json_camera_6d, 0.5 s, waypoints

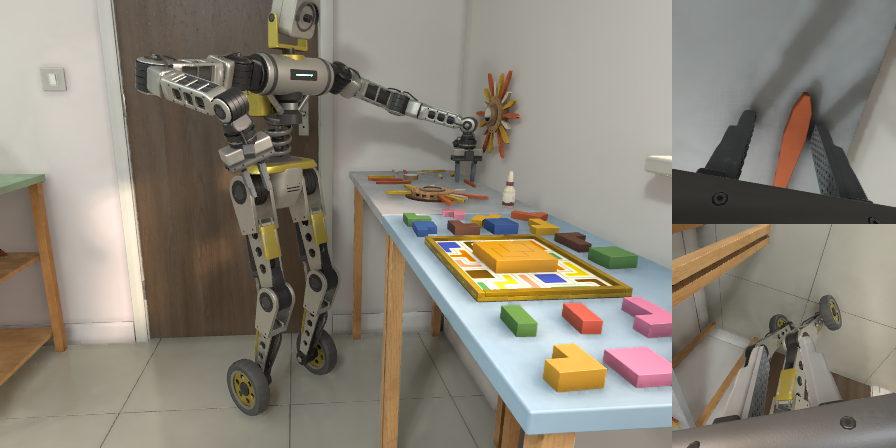R -180 -85 1114, 20 80 57, -82 45 -35, 28. L 506 -177 1849, -1 97 25, 100 0 2, 48. Base. Camera 1145, 0 -97 -26
{"right": {"position": [-0.180, -0.085, 1.114], "rotation": [0.535, 0.394, -0.747, -0.820, 0.454, -0.348], "gripper": 0.028}, "left": {"position": [0.506, -0.177, 1.849], "rotation": [-0.018, -0.254, 0.967, 1.000, 0.001, 0.019], "gripper": 0.048}, "base": [0.000, 0.000, 0.000]}

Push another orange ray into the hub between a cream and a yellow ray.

{"right": {"position": [-0.180, -0.085, 1.114], "rotation": [0.538, 0.393, -0.746, -0.819, 0.453, -0.352], "gripper": 0.028}, "left": {"position": [0.506, -0.177, 1.849], "rotation": [-0.017, -0.254, 0.967, 1.000, 0.001, 0.018], "gripper": 0.021}, "base": [0.000, 0.000, 0.000]}
